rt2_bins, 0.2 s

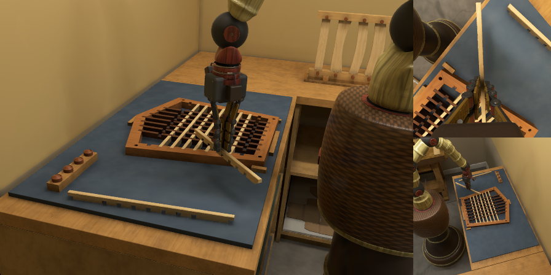R 436 192 98, 0 1 -100, 66 75 1, 9. Base. Camera 181 1062 537, 29 -86 -42, -94 -34 4

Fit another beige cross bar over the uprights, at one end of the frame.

0 123 82 128 128 128 90 255 128 128 128
